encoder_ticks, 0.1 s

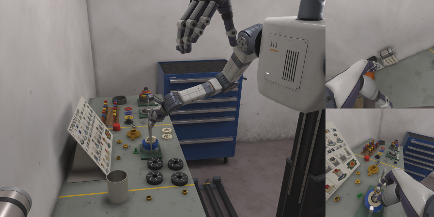R joints -17 43 0 105 -4 -82 129, 400 -543 956, 43 -12 -90, -26 -96 0, 8, tips 15 30 125, 15 62 126, 6 45 65, -10 42 58, -22 41 52. L joints 117 45 -76 101 85 -98 55, 531 191 1496, 0 0 -100, -100 0 0, 96, tips 15 12 123, 21 -106 124, 4 -106 125, -13 -107 122, -28 -104 102. Torso joints 915. Base. Camera 823 665 1589, -35 -85 -39, -92 38 -1
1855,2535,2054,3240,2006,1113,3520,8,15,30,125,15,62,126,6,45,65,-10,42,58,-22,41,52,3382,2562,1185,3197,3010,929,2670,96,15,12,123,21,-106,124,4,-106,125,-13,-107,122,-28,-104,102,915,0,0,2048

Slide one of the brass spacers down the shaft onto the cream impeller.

1866,2523,2025,3194,1987,1149,3541,0,15,38,123,16,53,123,6,45,64,-10,41,58,-21,40,53,3382,2562,1185,3197,3010,929,2670,96,15,12,123,21,-106,124,4,-106,125,-13,-107,122,-28,-104,102,915,0,0,2048
